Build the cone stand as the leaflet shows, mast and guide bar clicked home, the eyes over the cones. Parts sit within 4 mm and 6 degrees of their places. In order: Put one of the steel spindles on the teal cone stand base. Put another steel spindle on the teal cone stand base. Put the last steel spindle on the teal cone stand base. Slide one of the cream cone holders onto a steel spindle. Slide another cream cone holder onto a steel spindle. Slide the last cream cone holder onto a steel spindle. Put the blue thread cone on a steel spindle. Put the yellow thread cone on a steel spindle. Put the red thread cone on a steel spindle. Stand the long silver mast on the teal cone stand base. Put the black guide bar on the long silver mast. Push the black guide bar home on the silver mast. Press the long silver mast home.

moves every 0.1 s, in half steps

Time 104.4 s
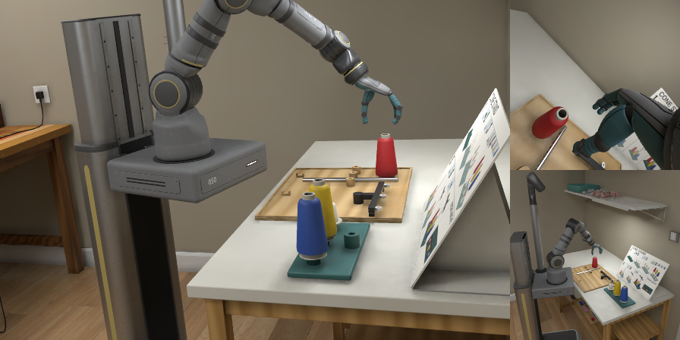C515 R574576638500600500594500466062t513502605i517577605m503577605e490490609

R525534550
R515526530500498500500
R507516514
R502508504
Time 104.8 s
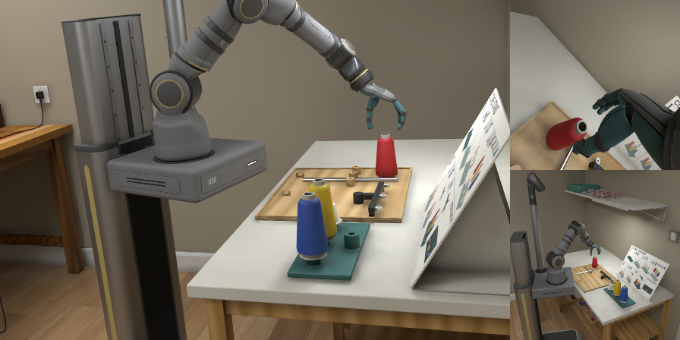C515 R578581645500600500595500468062t513502605i517577605m503577605e496495612

hold
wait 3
R498498496
R498496496
hold
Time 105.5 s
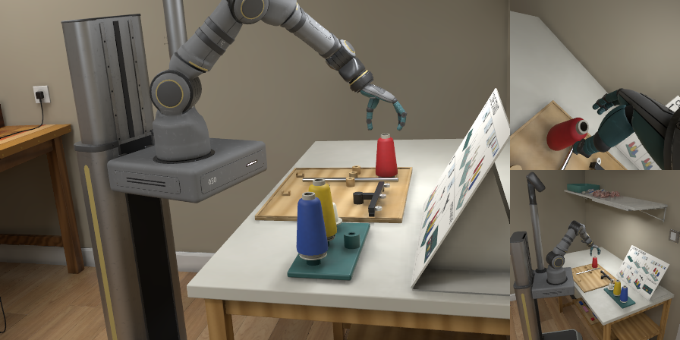C515 R578581645500600500595500468062t513502605i517577605m503577605e496495612

hold
hold
R501510497t500503500i500498500m500497500
R501524497t500505500i500496500m500495500
R501546497502500499500i500496500
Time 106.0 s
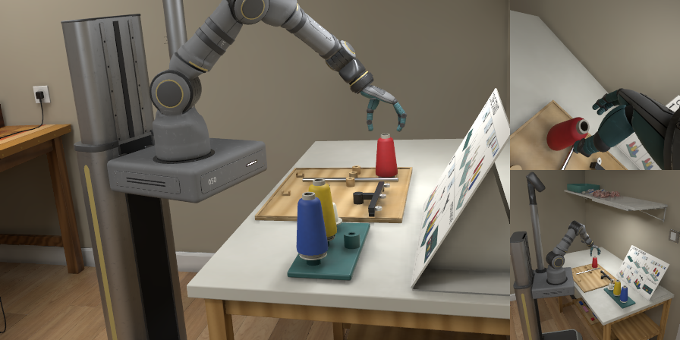C515 R578582645500600500595500468058t513504605i517575605m503574605e496496612

R499558498t500505500i500496500m500495500
R498556496t500505500i500496500m500495500
R499542498i500495500m500495500
R499524498t500504500i500495500m500495500
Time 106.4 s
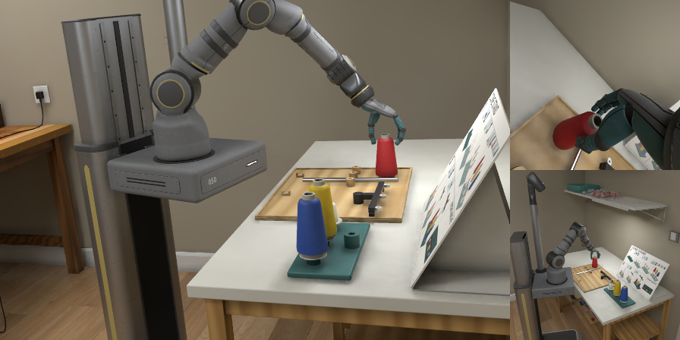C515 R578591645500600501595500468049t513508605i517571605m503569605e500499613

R499510498t500504500i500495500m500495500
Rt500504500i500495500m500495500
Rt500504500i500495500m500495500
Rt500499500i500495500m500499500
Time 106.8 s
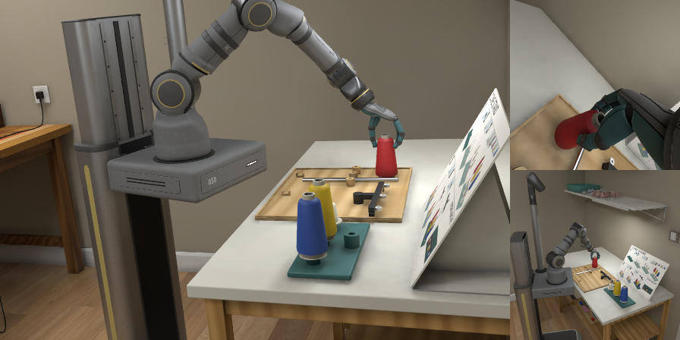C515 R578593645500600501595500468040t513511605i517564606m503564606e500500613

Rt500503500i500498500m500499500
Rt500513498i500493499m500496499
Rt501522496i500489498m500494498
R498494496t501523495i500487497m501493498
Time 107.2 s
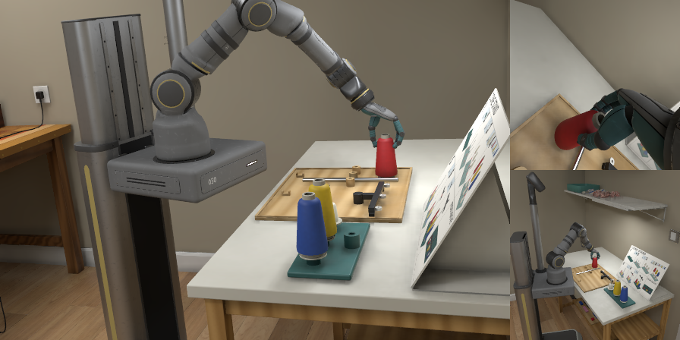C515 R578593645500600501595500468037t513513604i518563606m503563605e500500613

R498484496t502523495i500485497m501490498
R493468486t501519496i500487497m501491498
R483450466t501516497i499489498m500492498
R470436444500502500500i499490498m500493498e448452468
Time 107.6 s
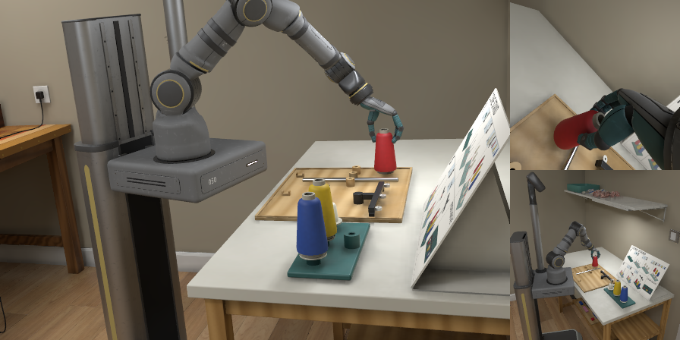C515 R577587642500600501595500468037t513513604i518563605m504563606e497497612

R458428420t502519497i499488498m500492498
R450426404500504500500t502521495i500487497
R445430393500506500500t502524495i500486497m500491498
R441436391498506501500m500491497
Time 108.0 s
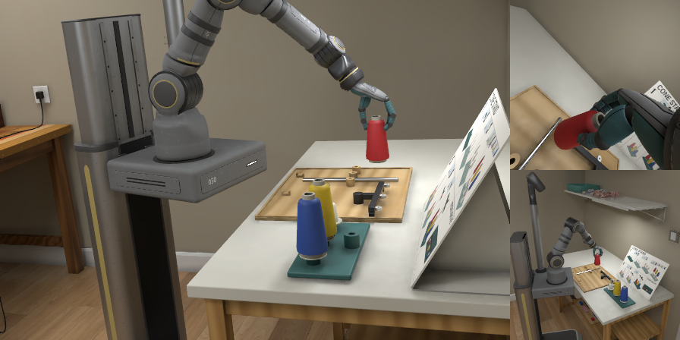C515 R568576626501600501594500466037t513513605i518563605m503563606e484487607

R440440387498508501500
R439446385498508501500
R438450383500508500500
R437456382500508500500
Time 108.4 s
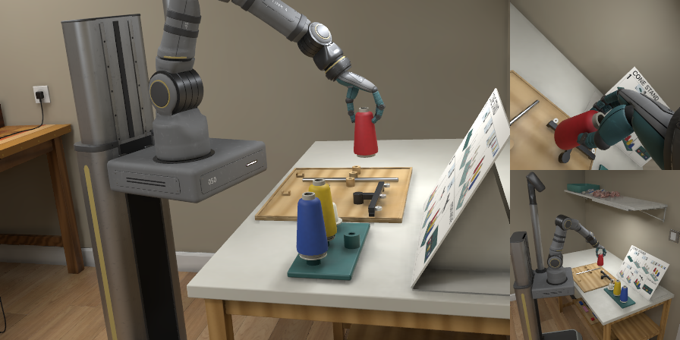C515 R559568610501600500593500463036t513513605i518563605m503563605e468479608

R438460379500508500500
R438466379499508503500
R437472377499508503500
R435478378500506500500
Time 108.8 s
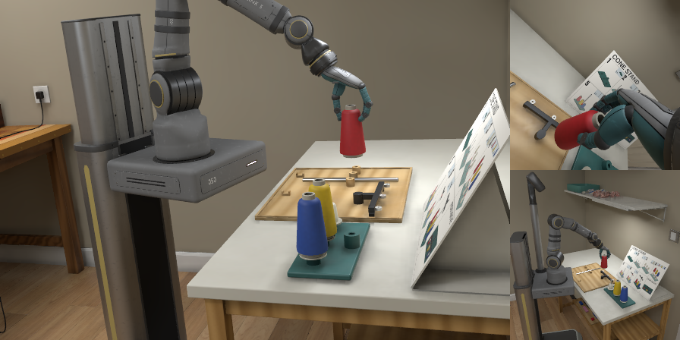C515 R548561587500600500591500458036t513513605i518563605m503563605e457477614

R434484376500506500500
R435490378500506500500
R438500379500506500500
R442510388
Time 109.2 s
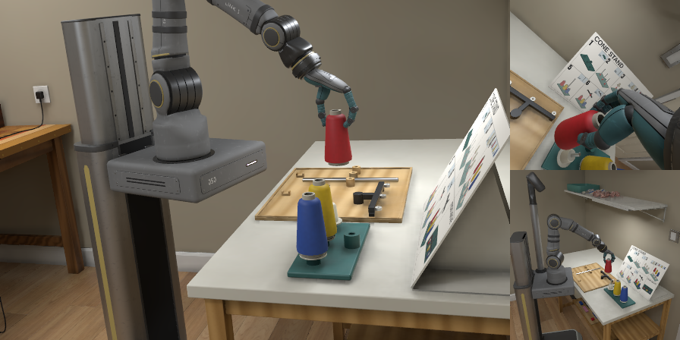C515 R538560569500600501589500455036t513513605i518563605m503563605e454477614

R449518402498504501500
R462522427
R474522453
R486518476
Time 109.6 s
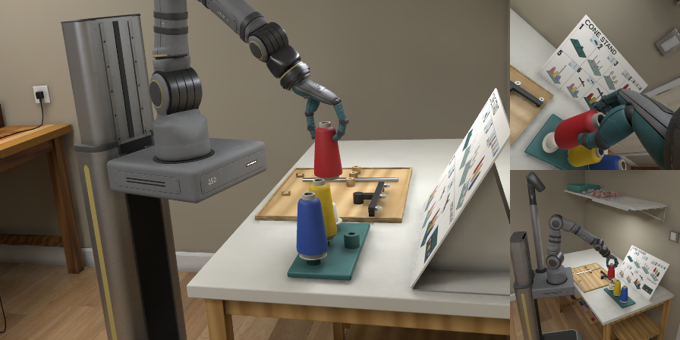C515 R531564555500600500588500453036t513513605i518563605m503563605e456477610

R494510487
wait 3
R500500500
hold
hold
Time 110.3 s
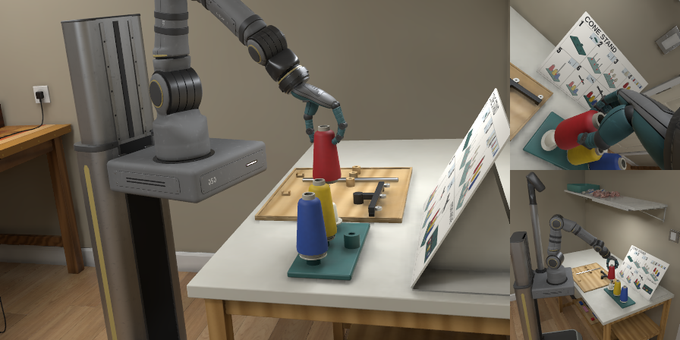C515 R530565554500600500588500453036t513513605i518563605m503563605e456477609

hold
Rt503523494i498485496
R500500500
hold
hold
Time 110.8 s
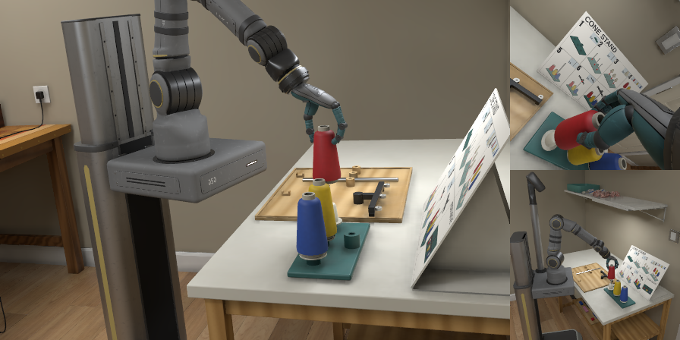C515 R530565554500600500588500453036t515513604i517563605m503562605e456477609

R502508499
R504518498
R504530500503500501500t500523495
R502538499
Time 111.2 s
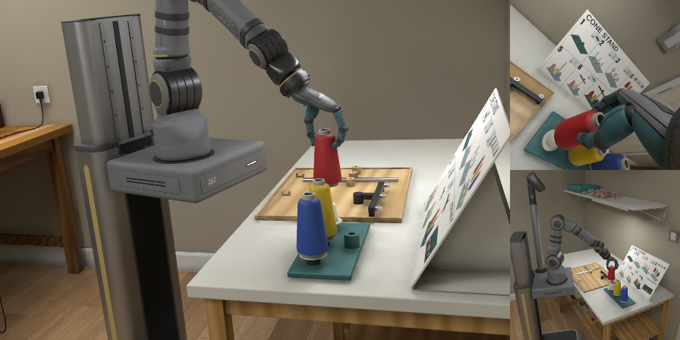C515 R531567554500600500588500453036t515513604i517563605m503562605e457477608

R502550499
R499558498
R499564498
R499564498
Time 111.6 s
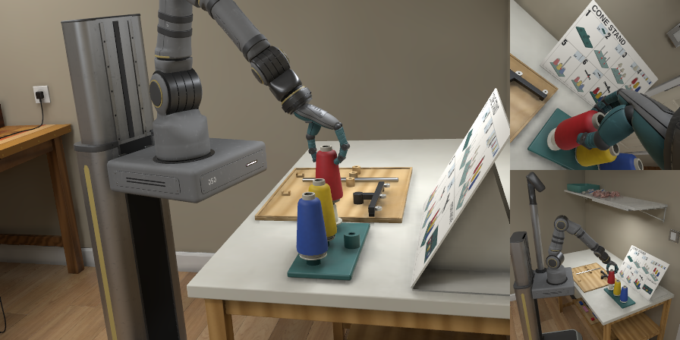C515 R531577555500600501588501453037t514513604i517562605m503562605e461479602

R499556498
R500544500
R500532500
R500522500t500524495i500486497m501492498
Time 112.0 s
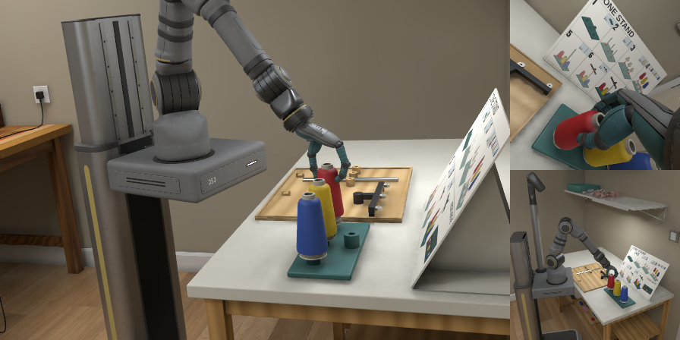C515 R531585555500600501588501453037t514513604i517562605m503562605e462481593

hold
hold
hold
hold
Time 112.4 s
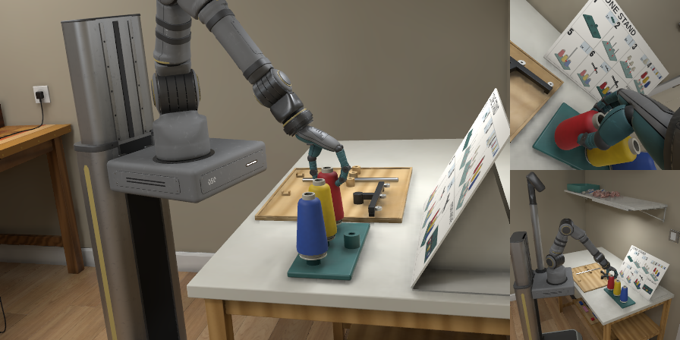C515 R531586555500600501588500453037t513513605i517562605m503562605e460482590

Rt500518497i500489498m501493499
Rt500506499i500496499m500498499
R500498500t500499500i500501500m500501500
R500496500i500502500m500501500
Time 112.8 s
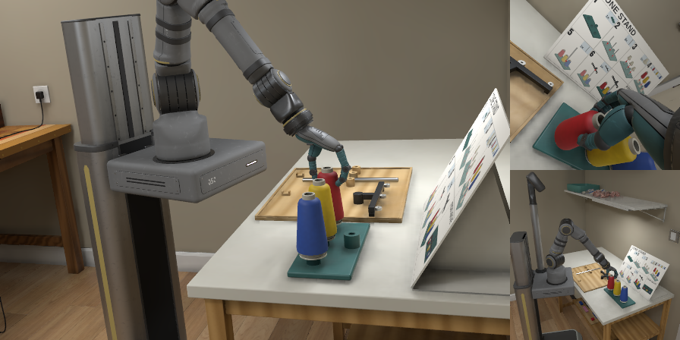C515 R531586555500600501588501453039t512512605i517563605m503563605e460482590

R499490498t500499500i500502500m500502500
R501478497t500498500i500502500m500502500
R501458497t500495500i500505500m500506500
R503442501t500492500i500509500m500510500
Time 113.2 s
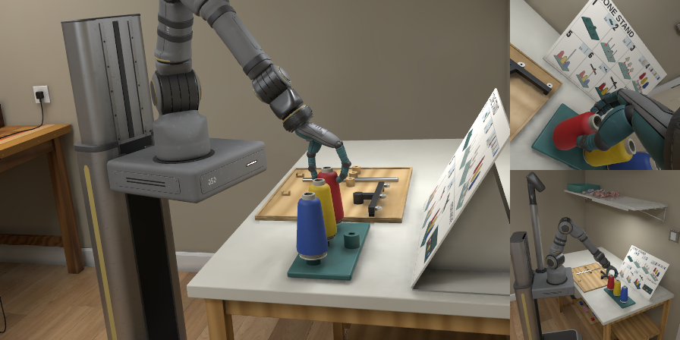C515 R531584554500600501588501453044t512509605i517566605m503566606e462480596

R507440514t500494500
R512450528500502500500i500506500
R518466540500508500500t500499500
R520480546500514500500
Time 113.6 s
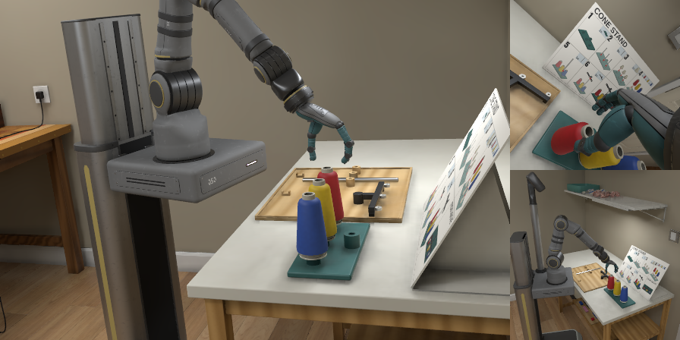C515 R532575558500600501588500452058t512504605i517574605m503575605e460478605

R524488548500518500500
R525492550500520500500
R526496552500524500500
R526498552500526500500
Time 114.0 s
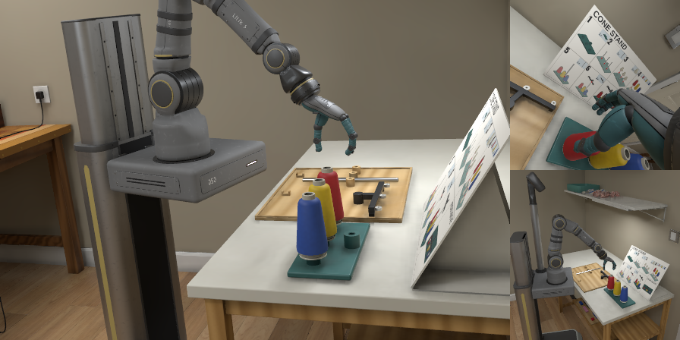C515 R536573567499600501582501443058t512503605i517575605m503575605e460478609

R528498551499530498500
R530502556499534498500
R535506565499540498500e529504519
R538510573499546498500
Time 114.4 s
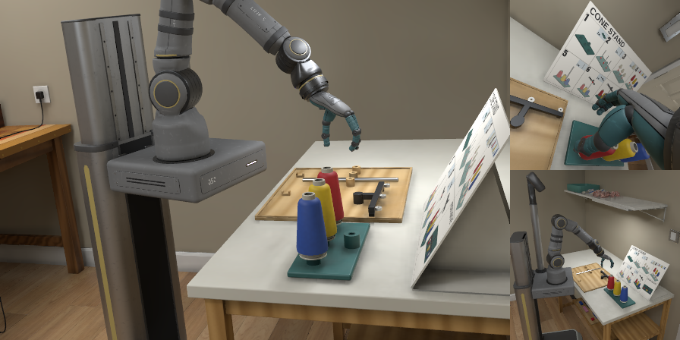C515 R541574577500600501570501429058t512503605i517575605m503575605e462478611

R538514577499548498500
R539518579499550498500
R536522578500548500500
R536526578500548500500
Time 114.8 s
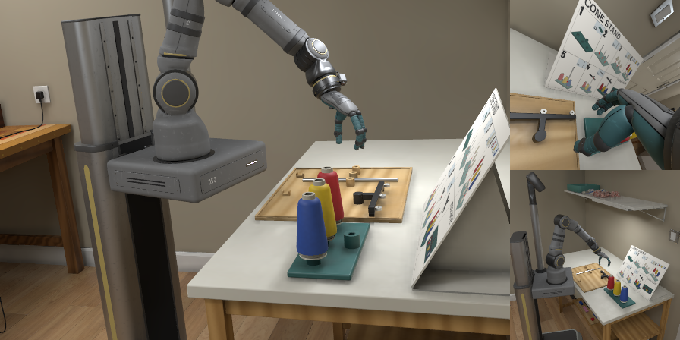C515 R548576590500600500548500412058t512503605i517575605m503575605e472480615

R535528576500548500500
R535532576500548500500
R535534576502548499500
R536538578502548499500
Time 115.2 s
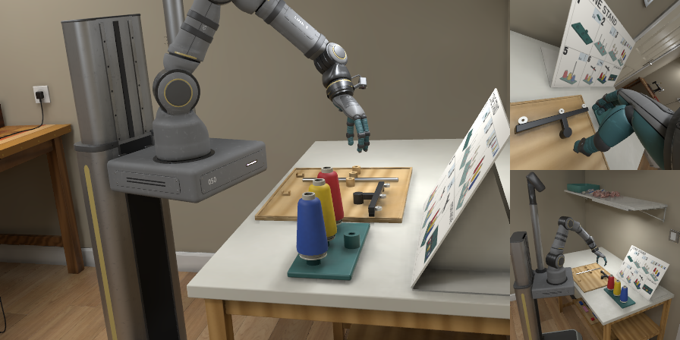C515 R553581601500600500525500403058t512503605i517575605m503575605e484486621

R537542580500548500500
R538548582500548500500
R539554583500546500500
R540562585500544500500
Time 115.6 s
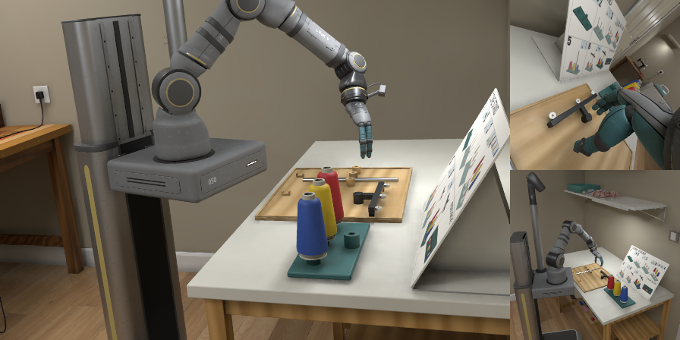C515 R559588615500600500497500400058t512503605i517575605m503575605e496498629

R541568587502542499500
R538570582502534499500
R532568569502522499500
R522556549
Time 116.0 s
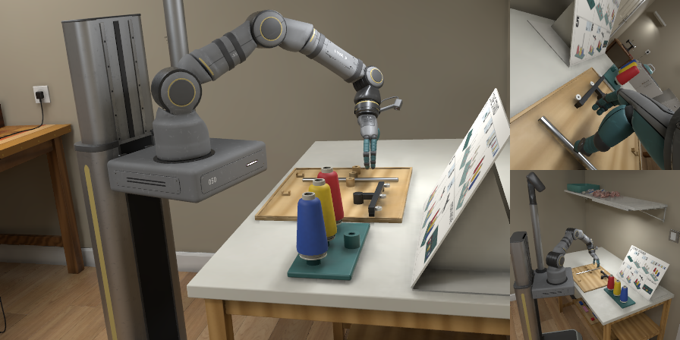C515 R567601630500600500473500404058t512503605i517575605m503575605e506515635

R514542529502504499500
R506524513
hold
hold
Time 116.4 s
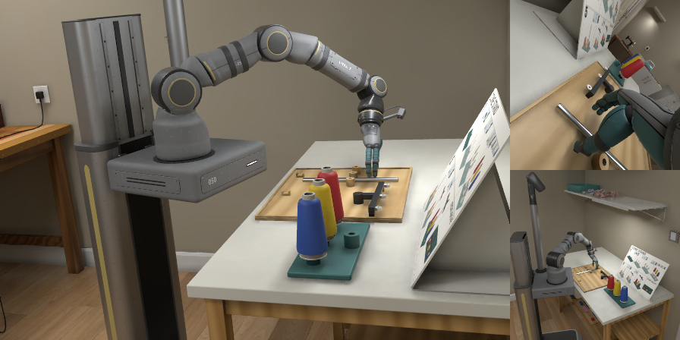C515 R568607634500600500471500404058t512503605i517575605m503575605e508522637

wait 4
R501498497
hold
hold
hold
R499504498t500503500i500497500m500496500
R499512498497500499500t500504500i500495500m500495500
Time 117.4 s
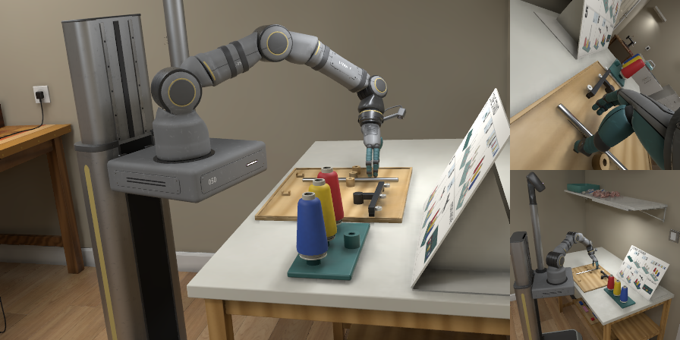C515 R569607634500600500471500404058t512504605i517574605m503574605e508522637

R499522498m500495500
R501530497t500504500i500495500m500495500
R499528498t500504500i500495500m500495500
R499522498i500495500m500495500
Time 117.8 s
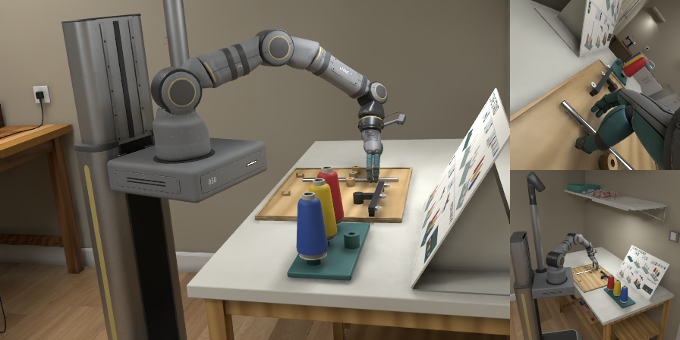C515 R569611634500600499471499404047t513508605i517568605m503568606e509525638

Rt500504500i500495500m500495500
Rt500504500i500495500m500495500
Rt500504500i500495500m500494500
Rt500504500i500495500m500494500
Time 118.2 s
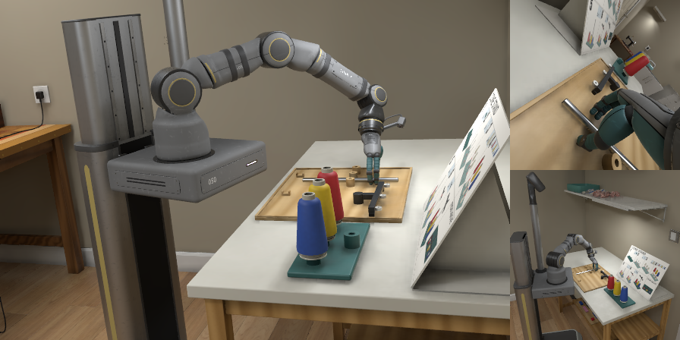C515 R569612634500600499471499404039t512511605i517563605m504563606e509526638

Rt500505500i500495500m500494500
Rt500505500i500495500m500494500
Rt500506500i500494500m500494500
Rt500506500i500494500m500494500
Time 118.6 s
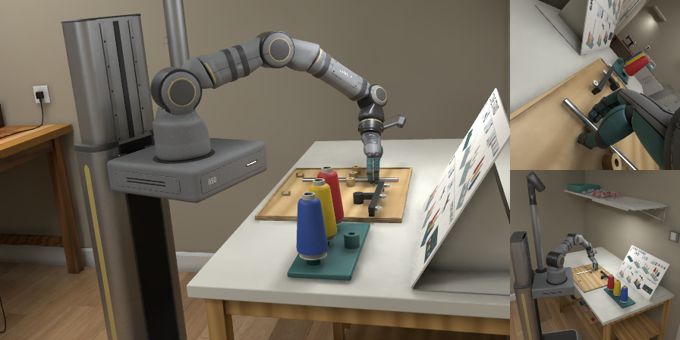C515 R569612634500600499471499404029t512514605i517557605m504556606e509526638

Rt500506500i500494500m500494500
Rt500507500i500494500m500494500
Rt500507500i500494500m500494500
Rt500508500i500494500m500494500
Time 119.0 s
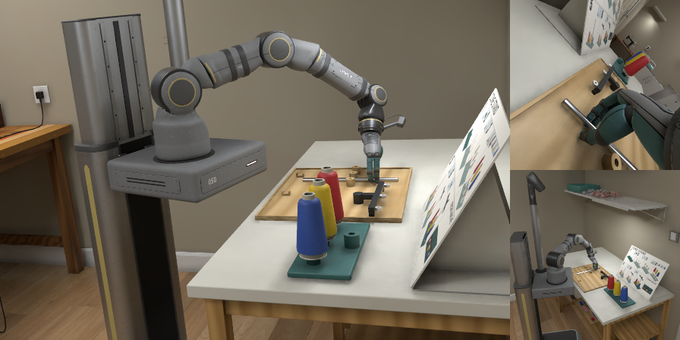C515 R569612634500600499471500404016t512520605i517549606m504548606e509526638

R499502498t500508499i500494499m500494499
Rt500509499i500494499
Rt500505499i500498499m500498499
Rt501509498i500497499m500497499
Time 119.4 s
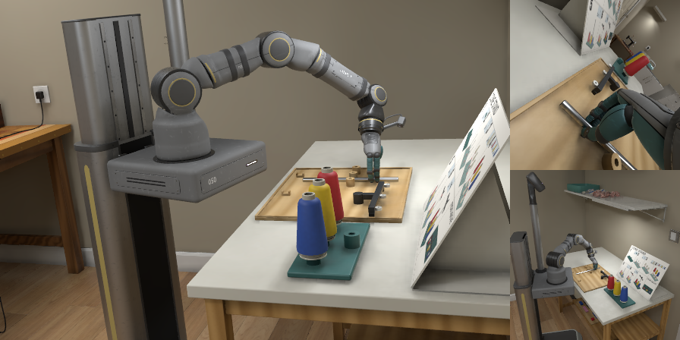C515 R569612634501600499471500404008t512523605i517544605m503545606e509526638

R499500498t501513497i500495498m500496498
R499494498498500496500
R497486499498500492500i500494498m500495498
R497470499499500480500t501512497
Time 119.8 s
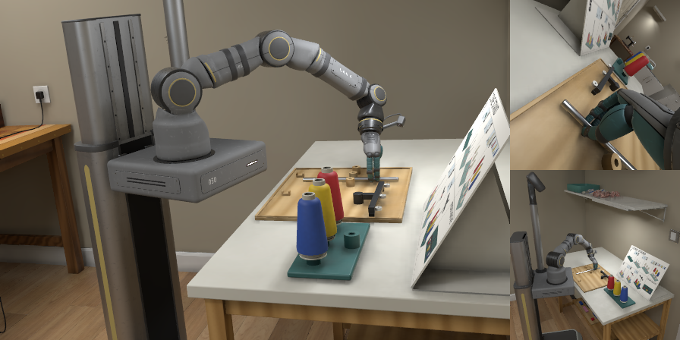C515 R569612634502600499471499404007t512525605i518545605m503545606e509525638

R495454498501500470500
R494446496509498464500
R493446495517496462500
R492452493524494463500
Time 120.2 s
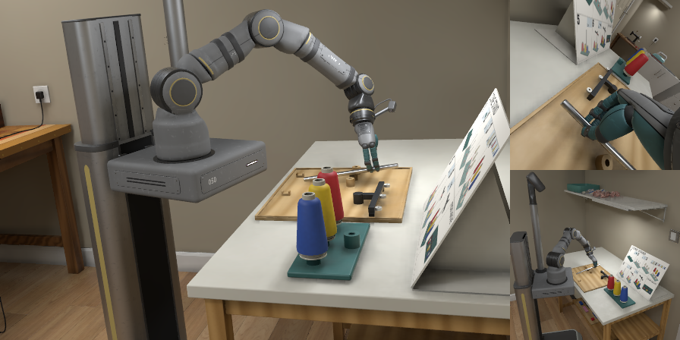C515 R569605634518598501472506404007t513525605i518545606m503545606e503511638

R494456492529492463500
R494460492531488464500
R494464492532486466500
R496468491533484468500
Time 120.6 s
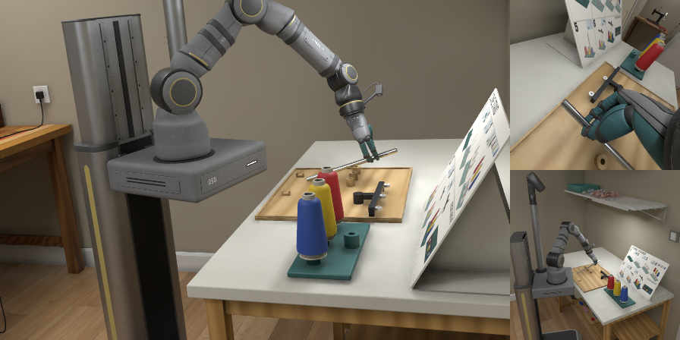C515 R568597634540589521483530406007t513525605i518545606m503545606e494497633

R496470491533484468500
R497472490534482470500i499493497m501494497
R496472491534482470500
R497474490531480469500
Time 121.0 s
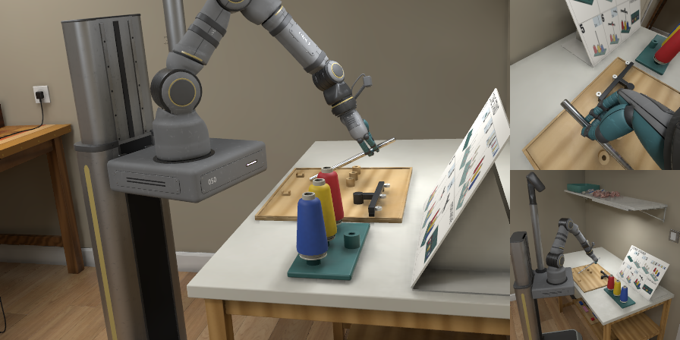C515 R568592633550577539496547412007t513525605i518544605m503545606e487490628

R497474490531478469500
R497474490531478469500
R499472489529476468500
R499470489528476466500e493490468
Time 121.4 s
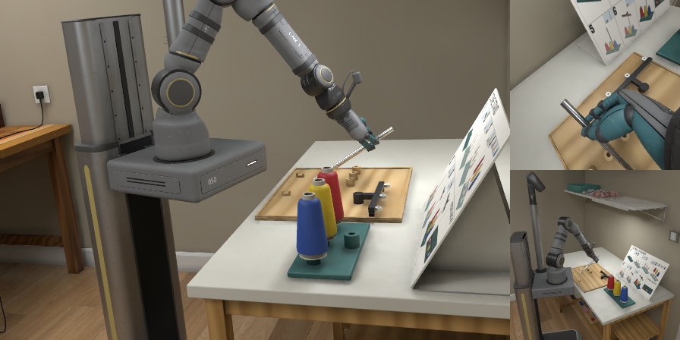C515 R568587632557556560519562424007t513525605i518544605m503544606e483486623

R498470492525476465500e498494470
R499466489520476463500e500498473
R499462489514478460500
R500458491503484456500
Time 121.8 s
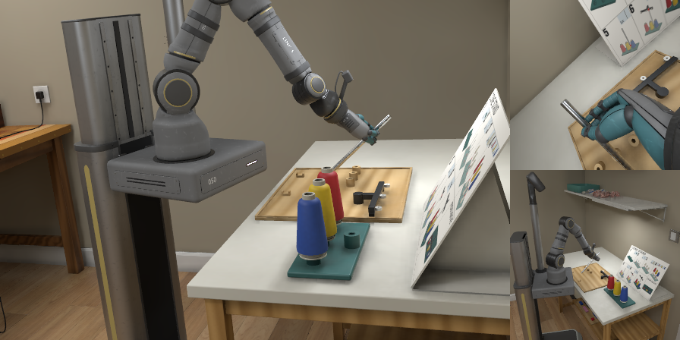C515 R568582632557538572539565435007t512525605i518544605m503545606e483485619

R499454494496490455500
R499454494490496453500
R501454493488500453500
R502452495485500452500
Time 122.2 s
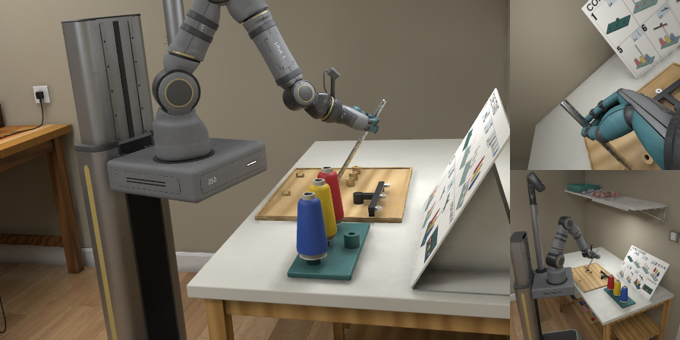C515 R568574631561524575559550436007t512525605i518544605m503545606e482485620

R503446496485500452500
R501440497486500453500
R501434497488500453500
R503426492487500455500
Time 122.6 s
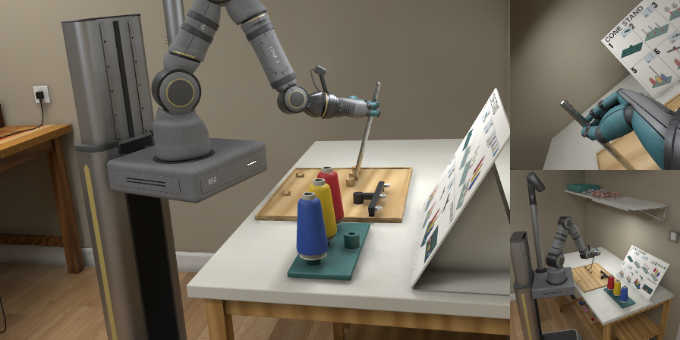C515 R569563631567512574570524433007t512525605i518544605m503545606e482485622

R505420482488502457500
R509416455489504465500
R512418425493506472500
R513432395496512482500
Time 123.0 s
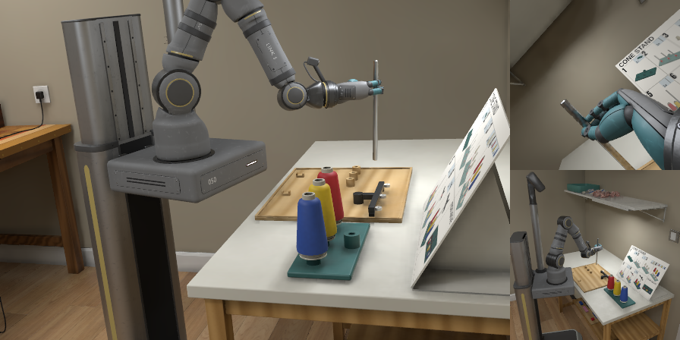C515 R570550625569502572572504431007t512525605i518544605m503544606e479484620

R509446375497518490500
R502464365500526496500e488492479
R494472362500530500500e488494481
R485482362500532500500e492496484
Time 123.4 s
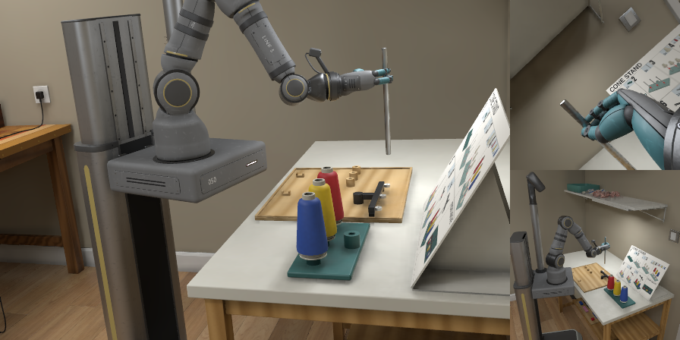C515 R571542606576500565565500424007t512525605i518544605m503544606e477482615

R478488361500536500500
R469494361500536500500
R464500364500538500500
R456506366500538500500
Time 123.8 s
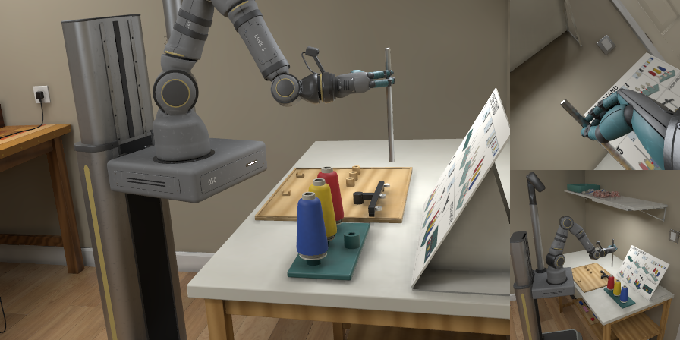C515 R567541580589500546546500411007t512525605i518544605m503544606e476482612

R449512371500538500500
R442518375500538500500
R437522377500536500500e527514482
R432530382500534500500
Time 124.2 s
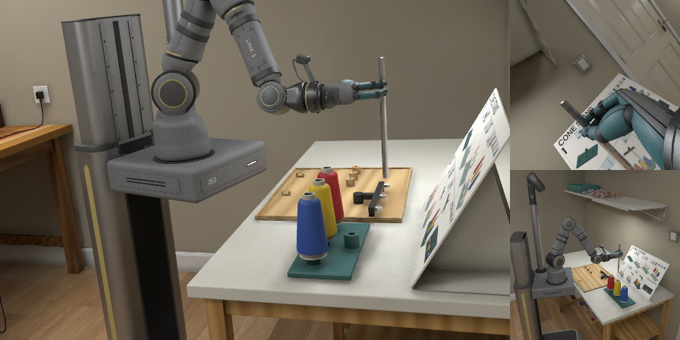C515 R558543558597500526526500403007t512525605i518544605m503544606e479484608

R428534386500532500500
R422540391500528500500
R419544400502526499500
R425546417502518499500e544540458
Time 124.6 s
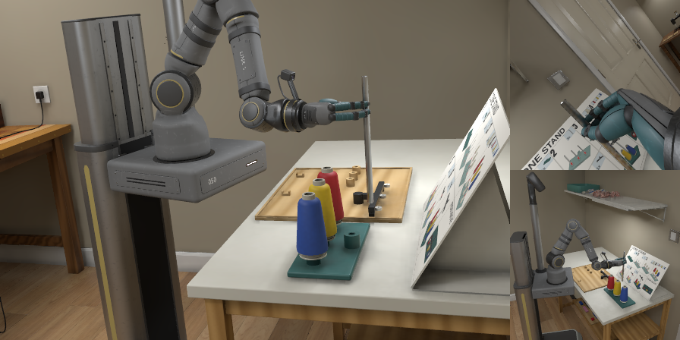C515 R546550539600500509509499400007t512525605i518544605m503544606e485488603

R438546433
R455540455
R471530474500502500500
R486518489
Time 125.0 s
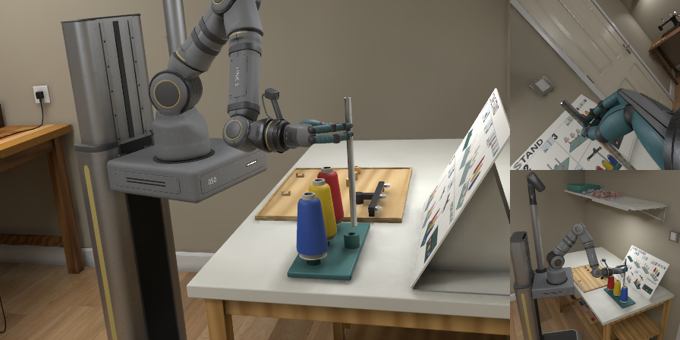C515 R537557530600500505505500400007t512525605i518544605m503544606e492494596

hold
R499502498
hold
hold
hold
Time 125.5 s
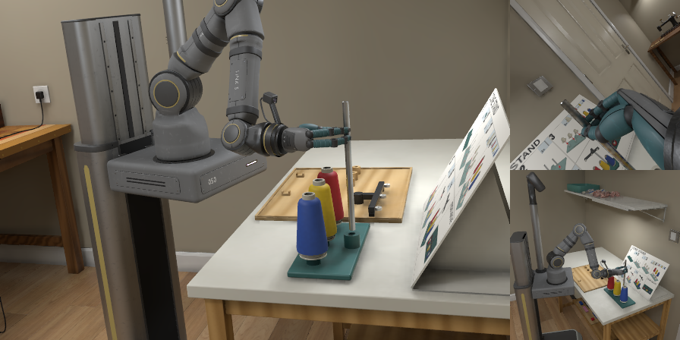C515 R536558529600500504504500400007t512525605i518544605m503544606e492495595

hold
R500500500
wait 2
R499502498
R498502496
R497504495
R497504495
